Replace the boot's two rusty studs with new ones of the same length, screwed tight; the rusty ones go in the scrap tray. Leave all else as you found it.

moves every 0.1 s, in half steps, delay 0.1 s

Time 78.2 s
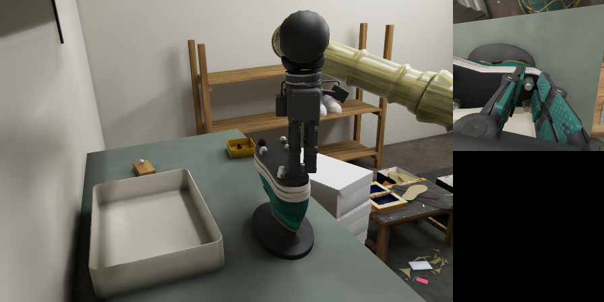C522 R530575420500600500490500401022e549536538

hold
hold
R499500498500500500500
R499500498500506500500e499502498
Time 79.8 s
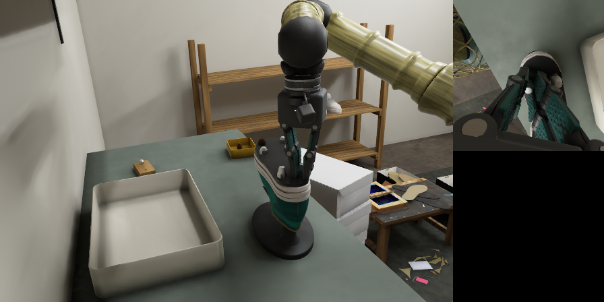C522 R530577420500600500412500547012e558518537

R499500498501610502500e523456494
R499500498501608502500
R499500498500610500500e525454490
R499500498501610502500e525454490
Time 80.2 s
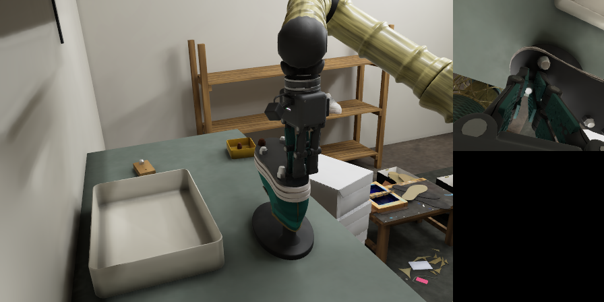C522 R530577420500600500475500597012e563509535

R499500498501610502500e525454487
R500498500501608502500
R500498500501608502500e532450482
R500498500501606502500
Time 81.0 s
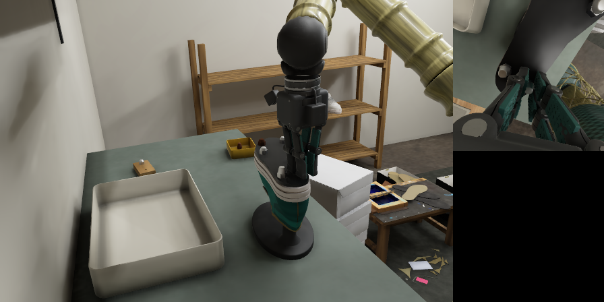C522 R530577420500600500591500542012e575490528

hold
R500498500500498500510
hold
hold
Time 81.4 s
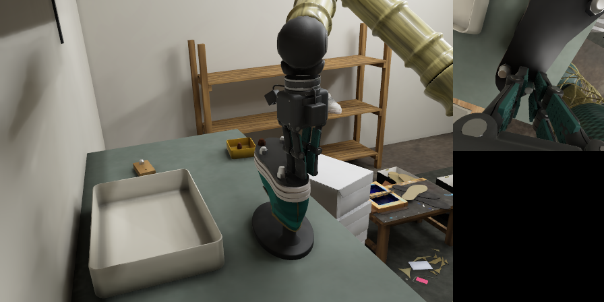C522 R530576421500600499591500542021e575489528

R500500497
R500498497500498500500
R500480500500486500500
R500462500500466500500e499510511
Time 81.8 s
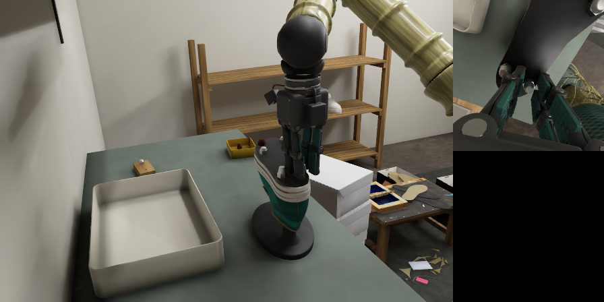C522 R530576420500600499590500543022e575489528

R502470499500432500500e483530517
R500492500500404500500e470546520
R497502500500392500500e467552520
R500502500502390499500e466552515
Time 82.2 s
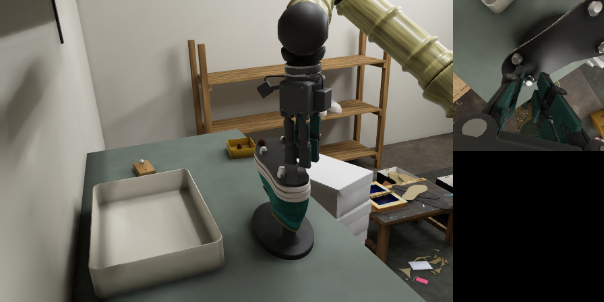C522 R530571420500600499553501585022e572495532

R502500499502390499500
R500500497499388498500e470550514
R500500500499388498500e469552513
R500502500500390500500e471548509
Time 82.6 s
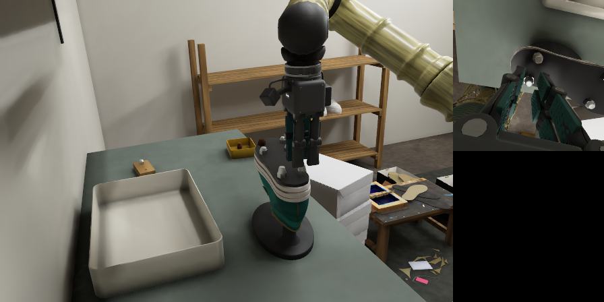C522 R530571420500600499473501596022e565506535

R500502497500390500500e472546507
R500500497502392499500e474544506
R500500500502394499500
R500500500500394500500e477542503
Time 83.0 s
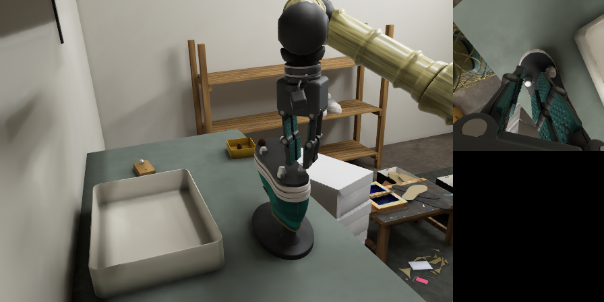C522 R530571420500600500411500546022e559516537

R502500499500394500500
R500502500500394500500e477544501
R500500500499394498500
R502500499500394497500e479542499
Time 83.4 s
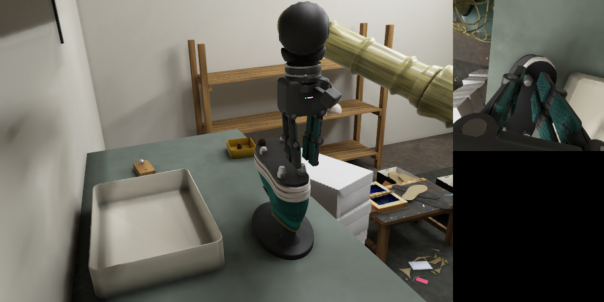C522 R530571420500600500405500469022e555525538

R502500499500394500500e478542495
R499502498500394500500e479542497
R500500500500396500500e481538495
R502510499500414500500
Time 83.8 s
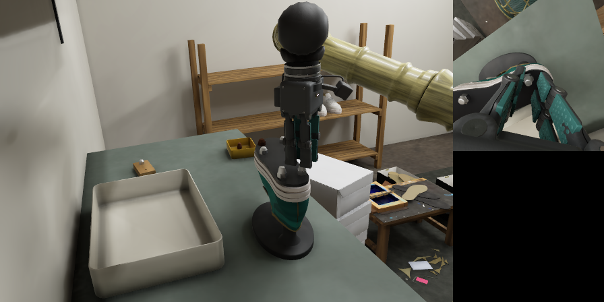C522 R530571420500600499457499410022e550533537

R500524497500448500500
R500528497500474500500e492526499
R500520500500490500488
R500510500
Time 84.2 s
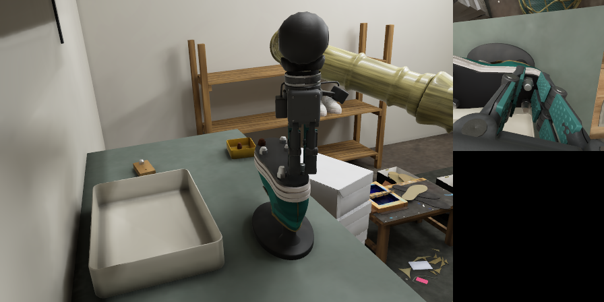C522 R530575420500600499491499400022e548540537

hold
hold
R499502498500502500500
R499502498500526500497
R499502498500562500500e508480501
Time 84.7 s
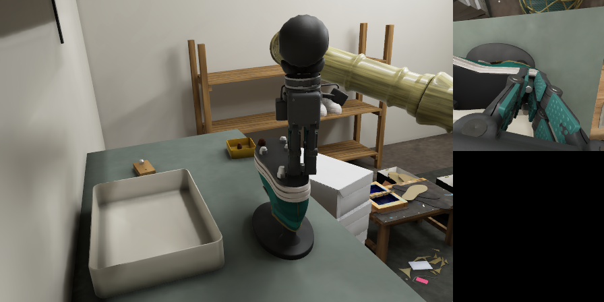C522 R530576421500600500491500400012e548541537

R499502498500588500500
R499502498500600500500e514466501
R499502498501606502500e514466501
R499502498501606502500
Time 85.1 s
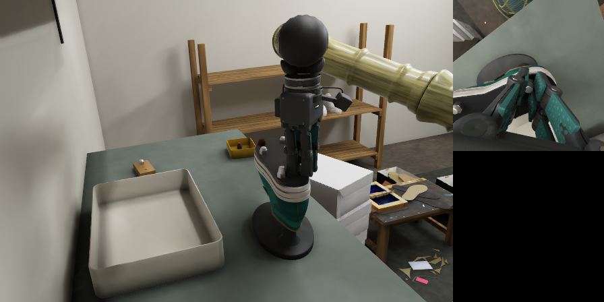C522 R530576421500600499438500422012e550535538

R499502498500606500500e518462500
R499502498500604500500e516468500
R499500498500604500500e517464499
R499500498501606502500e519460498
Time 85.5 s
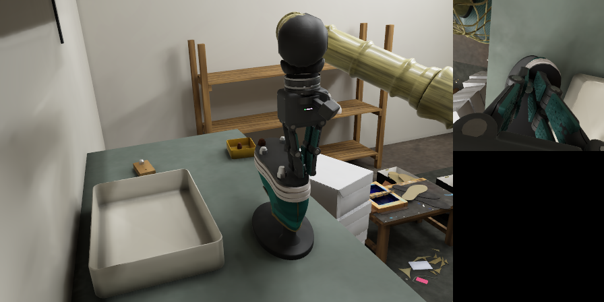C522 R530576421500600499401500489012e554527538

R499500498501610502500e520458496
R499500498500610500500e520460496
R499500498500610500500
R499500498501608502500e522456492
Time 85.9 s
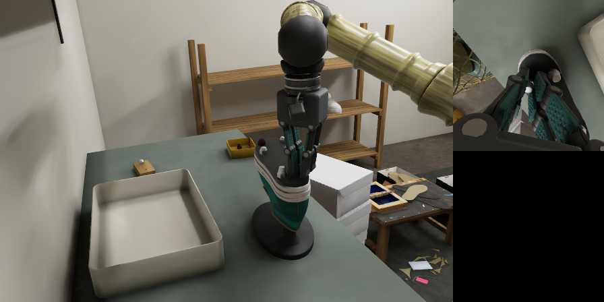C522 R530576420500600499424501565012e558518537

R499500498501610502500
R499500498501610502500e524456491
R499500498501610502500
R499500498500610500500e525454487
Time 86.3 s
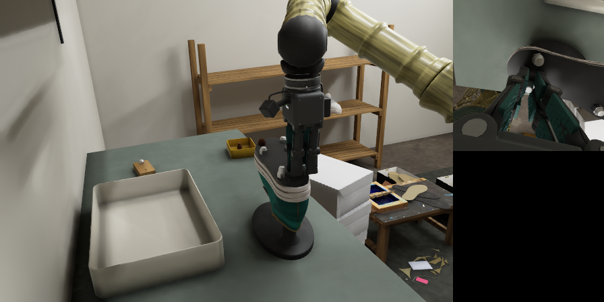C522 R530576420500600500495500600012e563509535

R499500498501610502500e525454487
R499500498501608502500
R499500498501606502500e529450481
R500500500501580502500
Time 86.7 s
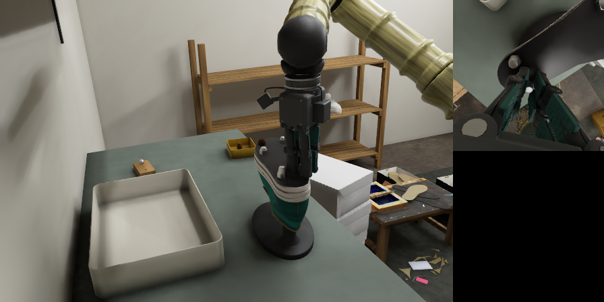C522 R530576420500600500570500572012e569498532

R500500500500540500500
hold
hold
R499500498500498500510
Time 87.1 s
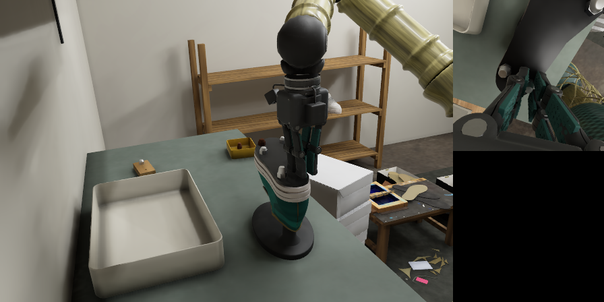C522 R530576420500600499591500541012e572493530

hold
hold
R502500499
R502496499500498500500
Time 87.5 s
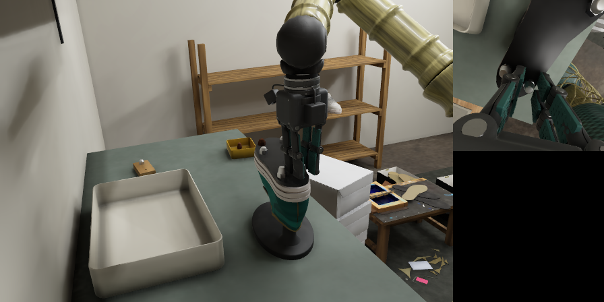C522 R530576420500600499591500542022e572493530

R500480500500486500500
R500466500500466500500e499510508
R502474499500432500500e486530514
R502492499500404500500e472544516
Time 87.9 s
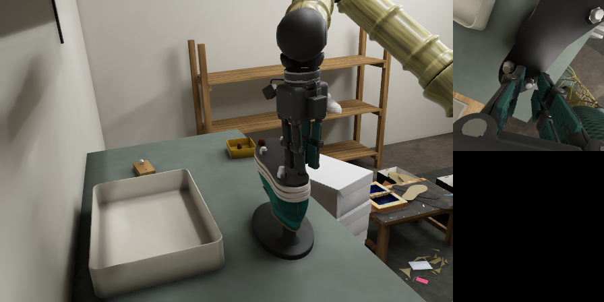C522 R530572420500600499585500553022e572494531

R499500498500392500500e467550517
R499502498500390500500e467550514
R502502499500390500500e470548511
R500500500500388500500e472548510
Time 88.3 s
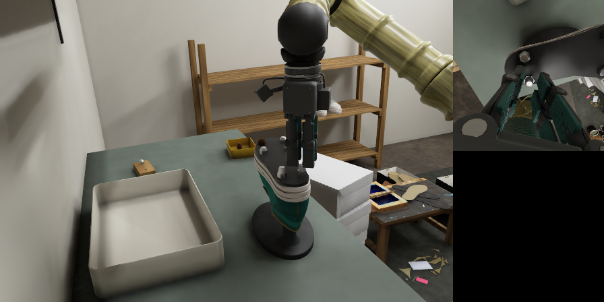C522 R530571420500600499525501597022e566504535

R500500500502390499500
R502500499502392499500e474544506
R500500497500394500500
R499502498499394498500e475546505
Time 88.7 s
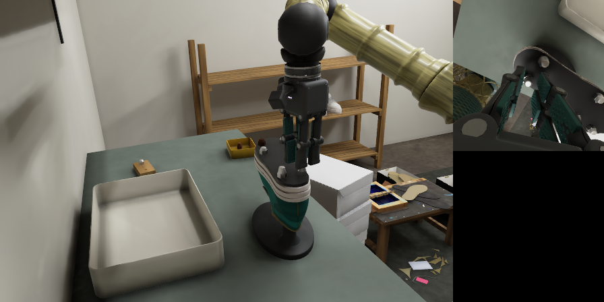C522 R530571420500600500445500584022e561514537

R500500500500394500500e474548503
R500500500500394500500
R502500499500394500500e479538499
R502500499500394500500e477542498
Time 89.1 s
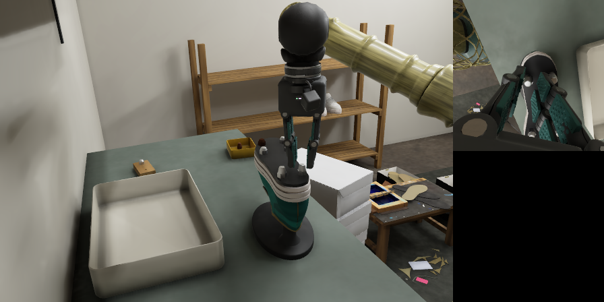C522 R530571420500600499402500519022e556523538

R500502500502394499500
R500500500502394499500e479540497
R500498497500396500500
R499500498500394500500e480542498
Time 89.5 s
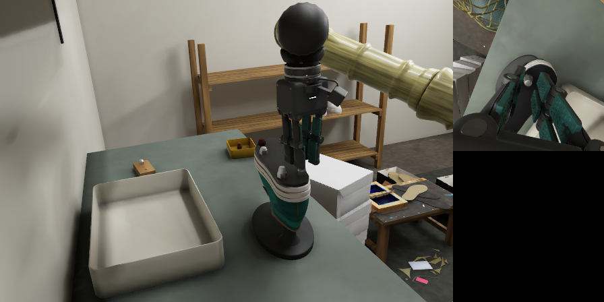C522 R530571420500600500417500444022e551531537

R500500500500394500500
R502510499500412500500
R502524499500444500500e500508503
R502528499502472499500e505492503
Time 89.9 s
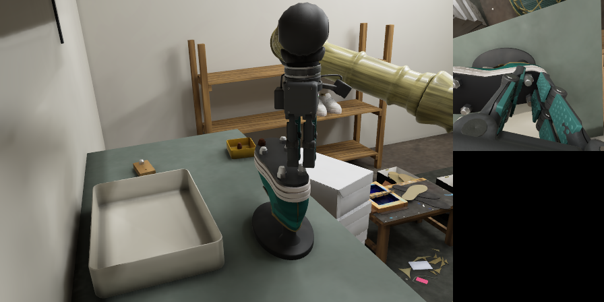C522 R530572420500600499478499402022e548539537

R500518500
R499510498500498500478
hold
hold
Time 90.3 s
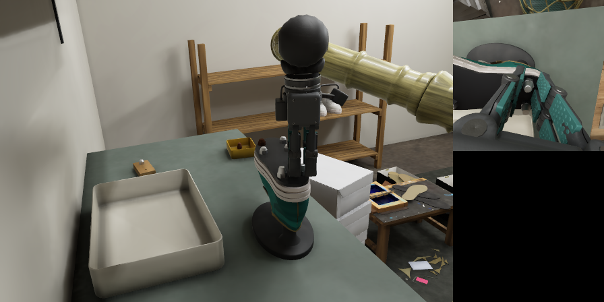C522 R530576420500600500491500400021e549538537

hold
hold
hold
R499498498500522500500
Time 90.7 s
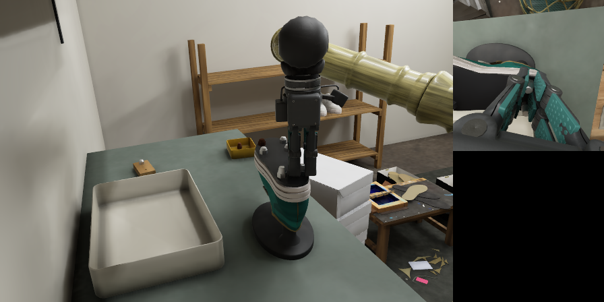C522 R530577420500600500491500400011e549538537

R500498497500558500500e509480505
R500498497498586501500e514470501
R500498497500600500500e515466503
R500498497500606500500e517464502
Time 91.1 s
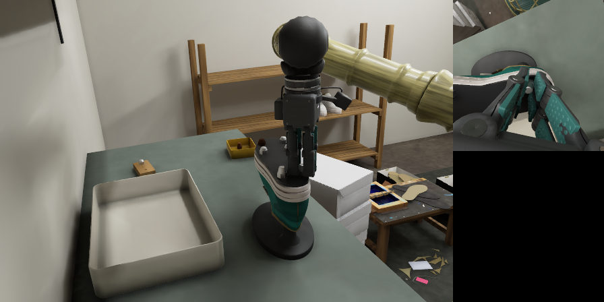C522 R530577420500600500455500410011e550535538

R500498497501606502500e517462502
R500498497501606502500
R500498497501608502500e520456499
R500498497501610502500e519460498
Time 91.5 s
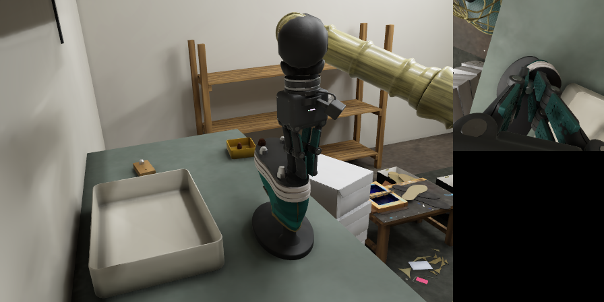C522 R530577420500600500405500469011e554526538

R500498497501608502500e519462498
R500498497500608500500
R500498497500608500500e522458495
R500498497501606502500
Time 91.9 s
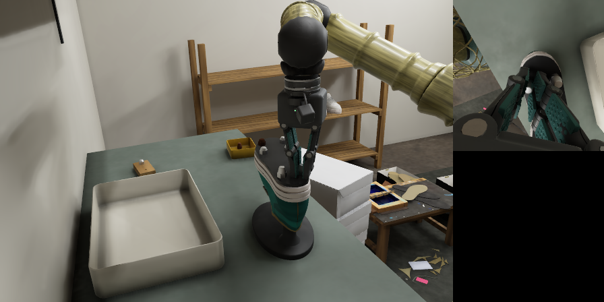C522 R530577420500600499412501548011e559518537

R500498497501606502500e521456491
R500498497501608502500
R500498497501608502500e524456488
R500498497501606502500
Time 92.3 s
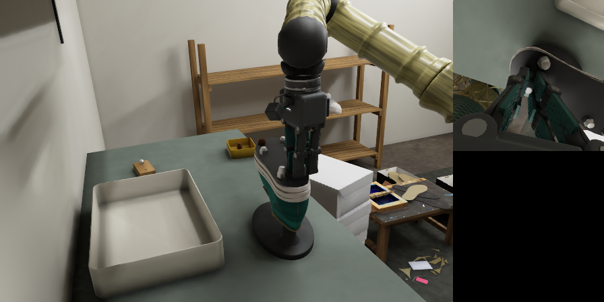C522 R530577420500600499474501597011e564508535

R500498497500608500500e526454484
R500498497500610500500e526452484
R500498497500594500500
R500498497501574502500e521464485
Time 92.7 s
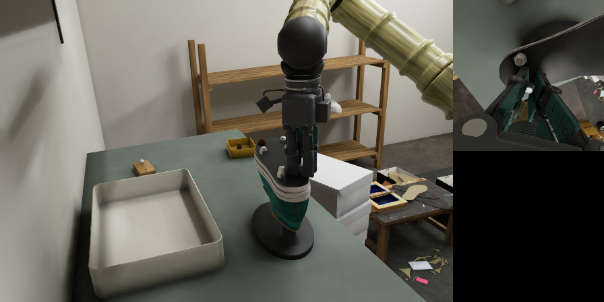C522 R530577420500600499553501585011e569498532

R500498497500554500500
R499498498500538500500
R500498497500530500500
R500498497500528500500e508488494
